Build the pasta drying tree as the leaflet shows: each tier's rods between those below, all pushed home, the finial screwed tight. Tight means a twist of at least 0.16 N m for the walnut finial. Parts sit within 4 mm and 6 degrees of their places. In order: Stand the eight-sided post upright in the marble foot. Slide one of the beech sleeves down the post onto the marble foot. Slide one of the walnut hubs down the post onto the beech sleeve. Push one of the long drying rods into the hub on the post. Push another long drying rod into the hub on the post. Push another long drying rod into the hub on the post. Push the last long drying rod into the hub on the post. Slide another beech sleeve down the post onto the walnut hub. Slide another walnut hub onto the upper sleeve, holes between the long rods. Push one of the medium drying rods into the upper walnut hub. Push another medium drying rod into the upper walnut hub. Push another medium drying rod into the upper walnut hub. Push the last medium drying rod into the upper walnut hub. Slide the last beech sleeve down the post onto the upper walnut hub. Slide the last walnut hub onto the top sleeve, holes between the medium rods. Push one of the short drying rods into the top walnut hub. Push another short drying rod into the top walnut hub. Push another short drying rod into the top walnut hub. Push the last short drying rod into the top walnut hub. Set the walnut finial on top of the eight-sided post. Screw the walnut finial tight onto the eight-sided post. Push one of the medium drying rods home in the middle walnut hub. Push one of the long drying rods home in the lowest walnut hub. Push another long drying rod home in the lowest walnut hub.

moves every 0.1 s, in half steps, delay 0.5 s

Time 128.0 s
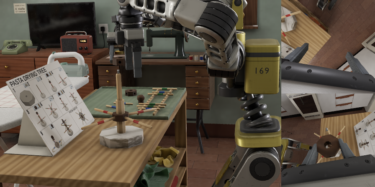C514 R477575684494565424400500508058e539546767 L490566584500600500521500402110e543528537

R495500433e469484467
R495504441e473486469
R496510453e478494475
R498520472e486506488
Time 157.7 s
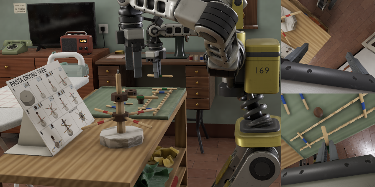C514 R514611782505600501553497585009e584559783 L490566584500600500521500402110e543527537

R482468371500528493500e422446473
R479478372500528493500
R476486369502528494500
R473494370501526496500
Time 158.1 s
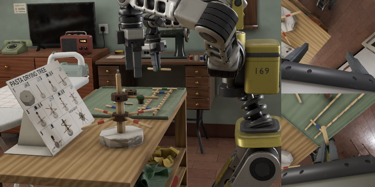C514 R513599758509600500569494573009e577553783 L490566584500600500521500402110e543528537

R470498370501526496500
R468500369502528494500e406464421
R469502368502528494500e411466410
R468502369502526494500e419474403
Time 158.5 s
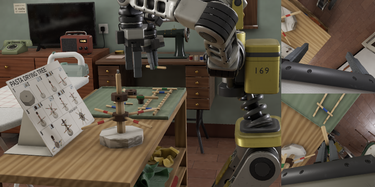C514 R509592731513599500582489557009e561542777 L490566584500600500521500402110e543528537

R467502371502526494500
R463506370502528494500
R456510373503528495500
R448514377503528495500
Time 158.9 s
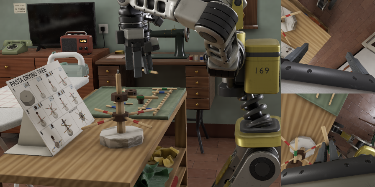C514 R503591704517599500591485539009e541534763 L490566584500600500521500402110e543527537

R439518383503528495500
R432526398503526495500
R428530410503524495500
R437528430502520497500
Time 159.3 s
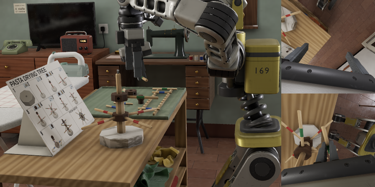C514 R495592677521598499596480520009e524530741 L490566584500600500521500402110e543528537

R452522450501514498500
R472512474500508500500
hold
hold
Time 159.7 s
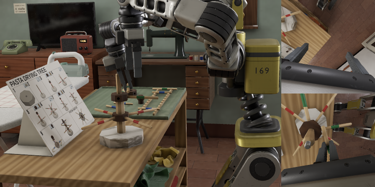C514 R482596655525597499597475501009e514535715 L490566584500600500521500402110e543528537

hold
R498502499
R499506497
R501510496
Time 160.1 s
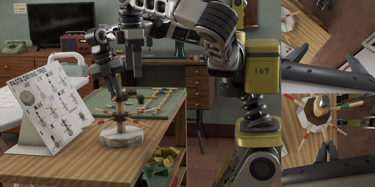C514 R474599646526597498596474492009e512543697 L490566584500600500521500402110e543528537

R501510496
R498510496499500502500
R498512496
R498512499
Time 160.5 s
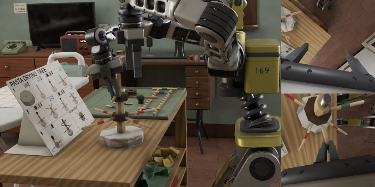C514 R473600646526597498596474492009e512544697 L490566584500600500521500402110e543528537

R502510501498500499500
R501510503
R501512503
R501512503
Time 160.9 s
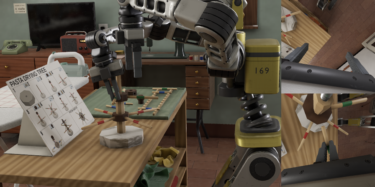C514 R473602645525597497596475492009e512545696 L490566584500600500521500402110e543528537

R501508506
R500504510
R499502512
R499500512
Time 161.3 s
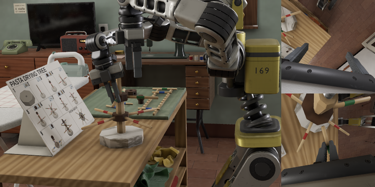C514 R473604645526597497596474492009e511546697 L490566584500600500521500402110e543528537

R502500511
R502500511
R501502513
R501502516
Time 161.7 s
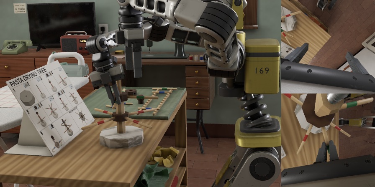C514 R474606647526597497596474492009e511546699 L490566584500600500521500402110e543528537

R498502499
hold
hold
hold
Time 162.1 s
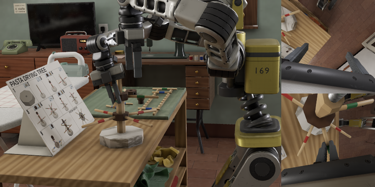C514 R474606649526597496596474492009e511545701 L490566584500600500521500402110e543528537

hold
hold
R500500500
R501500506
